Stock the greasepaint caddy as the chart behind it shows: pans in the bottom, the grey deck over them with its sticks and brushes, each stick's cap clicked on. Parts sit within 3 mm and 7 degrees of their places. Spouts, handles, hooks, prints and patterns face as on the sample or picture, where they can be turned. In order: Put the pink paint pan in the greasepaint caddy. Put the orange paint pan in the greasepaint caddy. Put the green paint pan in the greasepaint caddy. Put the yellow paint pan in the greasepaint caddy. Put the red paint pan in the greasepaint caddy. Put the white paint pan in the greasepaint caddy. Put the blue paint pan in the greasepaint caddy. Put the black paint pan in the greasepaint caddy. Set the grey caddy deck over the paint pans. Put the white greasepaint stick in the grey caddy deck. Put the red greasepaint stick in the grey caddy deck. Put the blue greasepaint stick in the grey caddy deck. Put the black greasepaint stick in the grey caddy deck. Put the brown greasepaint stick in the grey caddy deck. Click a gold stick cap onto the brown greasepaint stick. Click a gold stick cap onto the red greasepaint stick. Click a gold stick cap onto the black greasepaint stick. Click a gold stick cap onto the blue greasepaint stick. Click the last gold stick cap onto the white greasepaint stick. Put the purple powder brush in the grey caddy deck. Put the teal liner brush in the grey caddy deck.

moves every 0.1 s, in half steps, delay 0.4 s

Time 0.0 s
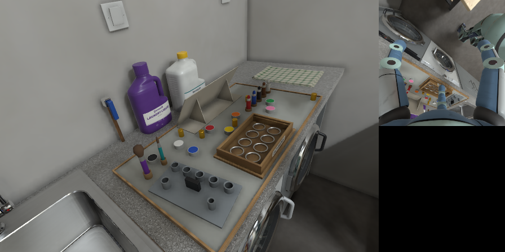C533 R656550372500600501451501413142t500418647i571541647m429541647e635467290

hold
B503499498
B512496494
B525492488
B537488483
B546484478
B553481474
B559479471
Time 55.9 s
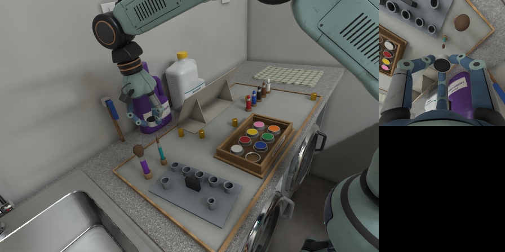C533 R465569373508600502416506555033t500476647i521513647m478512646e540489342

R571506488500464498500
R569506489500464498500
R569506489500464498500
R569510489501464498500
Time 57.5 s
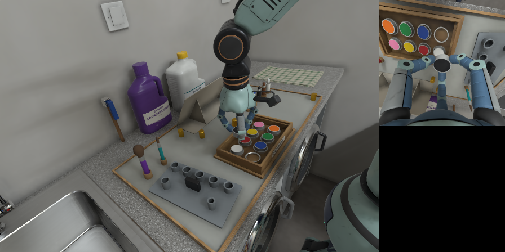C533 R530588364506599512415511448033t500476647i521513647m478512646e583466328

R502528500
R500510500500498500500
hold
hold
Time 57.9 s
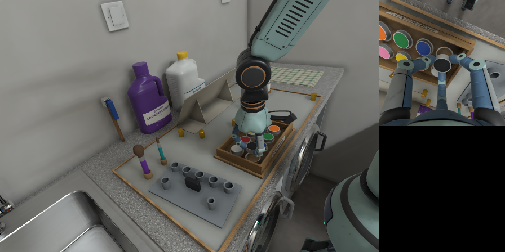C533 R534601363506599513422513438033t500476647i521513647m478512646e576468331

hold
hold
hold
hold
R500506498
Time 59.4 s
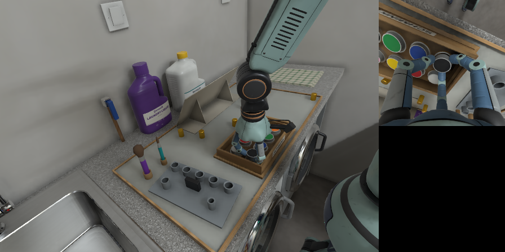C533 R534604363506599513423513438033t500476647i521513647m479512646e572469333

R502488500498502500500t500497500i504502500m497502500
R500478498499506502500
R493472498500514502500m500501500
R486474495500524502500t500499500
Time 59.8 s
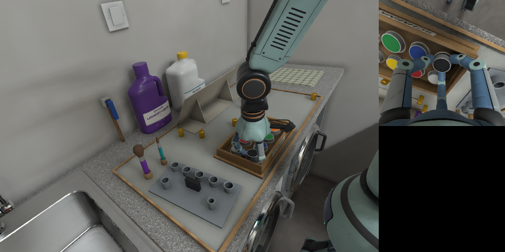C533 R534604363506599512423512438037t500473647i522514646m476513646e573469333

R480478493499532504500
R477484489499534504500m499500500
R477488489501536504500
R477492489501538504500
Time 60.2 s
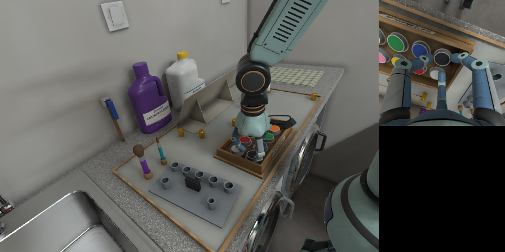C533 R532598362505599511415510449042t500472647i525515647m475515646e576468331

R477494489501538504500
R477496491499536504500
R479496491499536504500
R479498491501536504500
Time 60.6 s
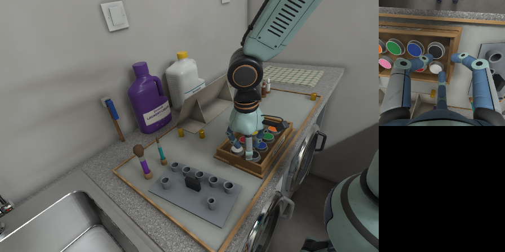C533 R528596360505599510405507471042t500471647i525515647m474515646e576468330

R479498491501536504500
R479498491499536504500
R481498490499538504500
R482500492501536504500
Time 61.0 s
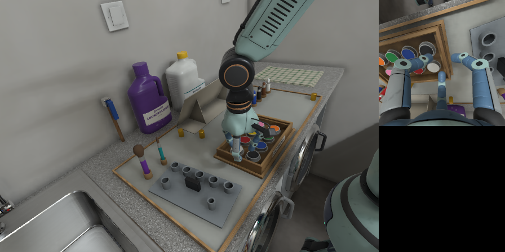C533 R523595358504600509400504498043t500471647i525515647m474515646e574468331

R482500492501536504500
R482500492499538504500
R482500492499536504500
R482500492499536502500
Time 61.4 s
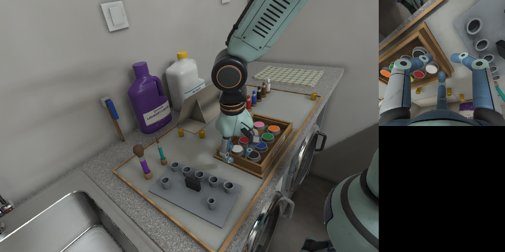C533 R519595356504600508403502526043t500471647i525515647m474515646e572469331

R484500492500536502500
R482500492501538504500
R482500492499536504500
R482500492499536502500
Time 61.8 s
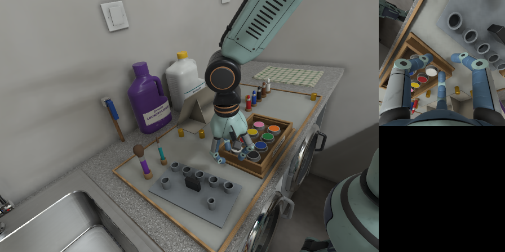C533 R514595354503600506414500551043t500471647i525515647m474515646e570470331

R482500492499536502500
R482500492499538502500
R482500492500536502500
R484500492500536502500
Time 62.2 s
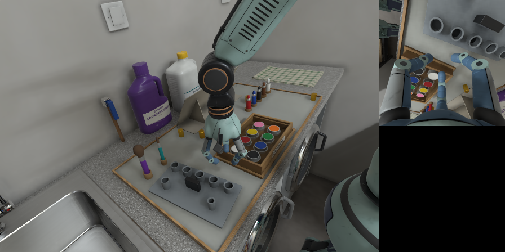C533 R511595352502600505432498573043t500471647i525515647m474515646e567470331

R483500490499536502500
R481500490499538502500
R480500493500536502500
R480500493500536502500
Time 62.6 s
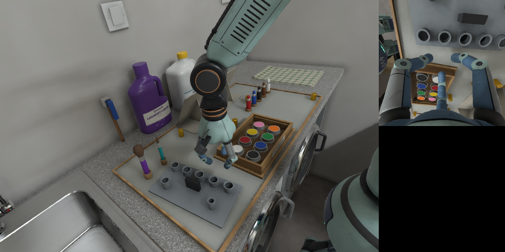C533 R507595350502600504454497589043t500471647i525515647m474515646e565471331

R479500491499538502500
R481500490499536502500
R479500491499536502500
R479502491499538502500
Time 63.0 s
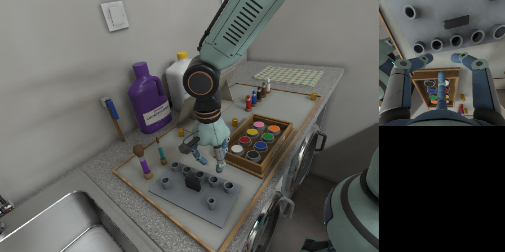C533 R502595348502600503484497599043t500471647i525515647m474515646e563472331

R479502489500538502500
R477500489500536500500
R474502488498536500500
R472504488499536502500
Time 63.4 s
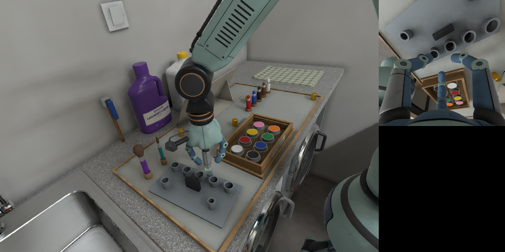C533 R498595346501600501509499600043t500471647i525515647m474515646e560474331

R472504488499536502500
R474504488498532500500
R479508491500524500500
R484512494500516500500
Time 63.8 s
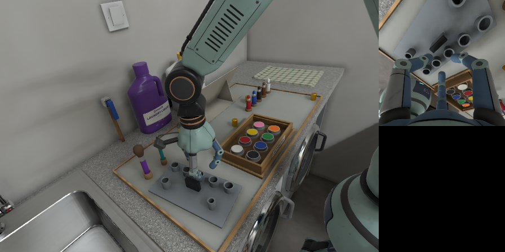C533 R492596343500600501539499592043t500471647i525515647m474515646e556475331

R491510496
R498504499500502502500
hold
R502500501500500500500
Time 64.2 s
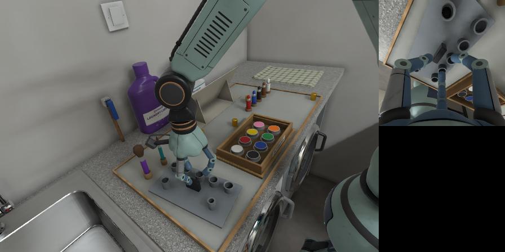C533 R487597341500600500554500584043t500471647i525515647m474515646e552478331

hold
hold
R491498504t500495499i504502500m496502500
R482494511
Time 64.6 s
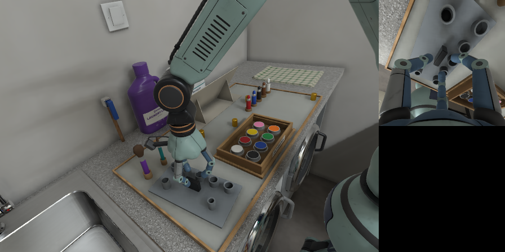C533 R487598341500600500554500584043t500471647i525515647m474515646e552478331

R470496522500502500500t500496500
R460498529
R463502524
R473504517
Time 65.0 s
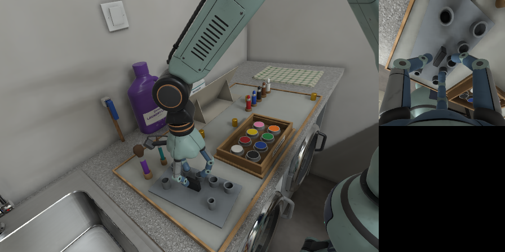C533 R485597343500600500554500584050t500467646i529516647m471516646e551478331

R486504510
hold
R500502500
hold
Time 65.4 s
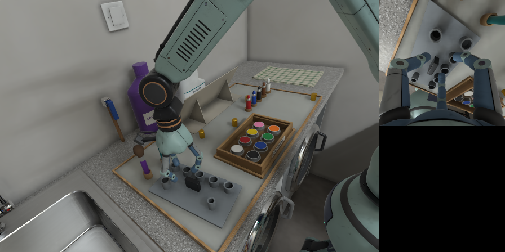C533 R478597348500600500555500584052t500466647i529517647m471517646e546482333

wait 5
R509496494
R517494487
R532494480
R541498473
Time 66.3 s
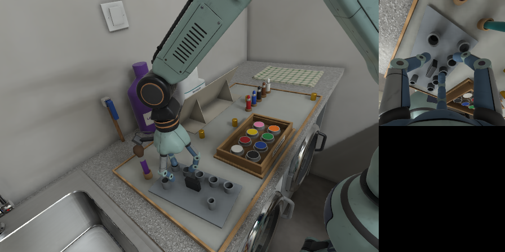C533 R478598348500600500555500584052t500466647i529517647m471517646e545483333

R535500477500498500500
R527504483
R514506490
hold
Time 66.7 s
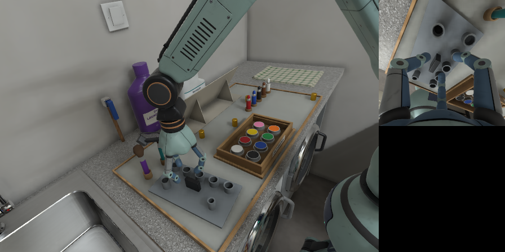C533 R484597344500600500555500584052t500466647i529517647m471517646e550479331

R500502500
hold
hold
R498514500t500507500i495497500m505497500
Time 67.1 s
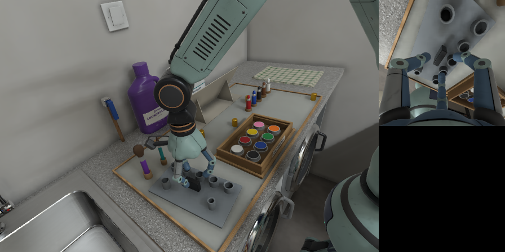C533 R487598342500600500554500584052t500466647i529517647m470517646e552478331

R496526499500502500500t500513500i489494500m510494500
R498532499t500513500i489494500m510494500
R500528500t500513500i489494500m511494500
R500518500t500506500i495497500m509495500
Ri495497500m505498500
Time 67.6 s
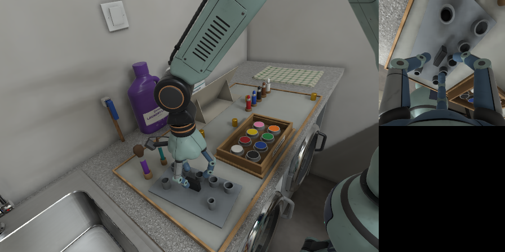C533 R487600342500600500554500584046t500470647i527515647m473515647e550479331

Rt500505498i495497498m504497498
Rt500513494i485491492m512492492
Rt500520489i478486485m521487486
Rt500521489m519486487
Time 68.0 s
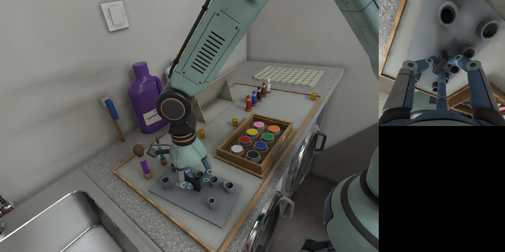C533 R487605341500600500555500584021t500482647i516510647m485510647e548480331

Rt500521489i487486490m513486490
Rt500520490i490485491m510486492
Rm509486492
Ri491485492m508485492
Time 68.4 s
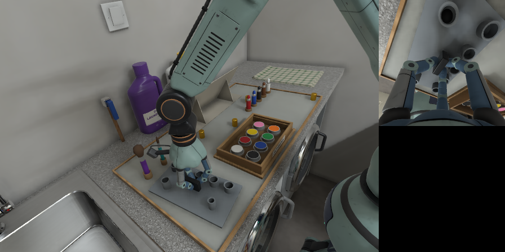C533 R487605341500600500555500584009t500484646i507509643m493508643e548481331

R500498500t500518490i493485493m506486493
R500484500500498500500t500518491i495486494m505486494
R502468501500494500500t500518491i496486494m504487495
R513452509500486500500t500518491i497487495m503488496
R525442518500476500500t500518491i498487496m501488497
R538450530500468500500t500517491i500488496m500489497
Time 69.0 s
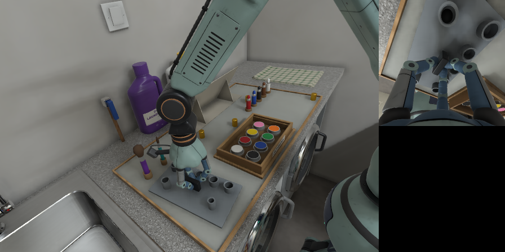C533 R487604341500600500555500584009t500483647i507508644m492508643e549480331

R548466537500464498500i501488497m499489497
R551482541500462498500t500516492i502489498m498490498
R549492539500462500500
R548498537500462500500t500517491i501489497
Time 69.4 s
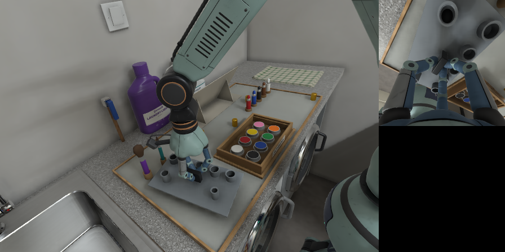C533 R490594344499600500543500590010t500483647i507507644m492507644e558475331

R546498536500462500500
R544498534500462500500
R543498533502462500500t500518491i500488497m499489497
R543500533501464498500t500519490m500488497
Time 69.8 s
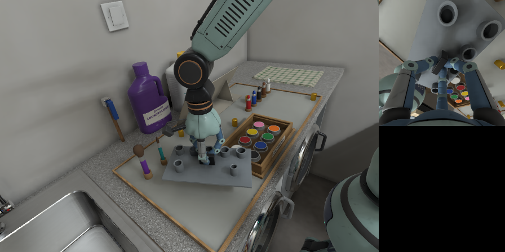C533 R501591353499600500516500599010t500482647i508507644m491507644e565471333

R543500533500464498500i499487496
R544498534500462500500
R546498534500462500500i500488496
R548498535500462500500
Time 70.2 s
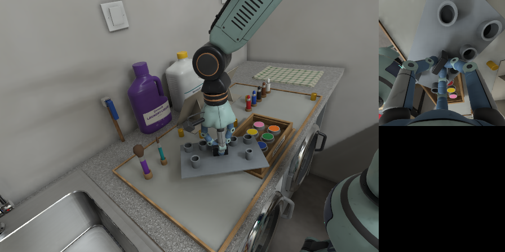C533 R512591361500600500485500599010t500482647i508507644m491507644e571470333

R548498535500462500500
R551500539500462500500
R552500543500464498500
R556498544501464498500
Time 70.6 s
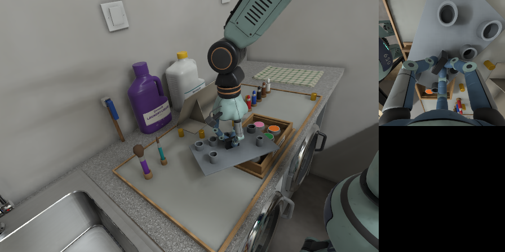C533 R522591369499600500458500591010t500482647i508507644m491507644e575468334

R556498544502466500500
R546502536500476500500
R533506527500486500500
R518506514502492500500
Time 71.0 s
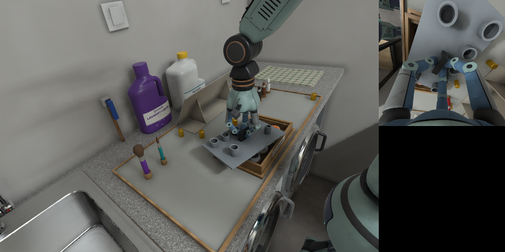C533 R534591378500600500434500575010t500482647i508507644m491507644e579468335

hold
R500500500500500498500
hold
hold
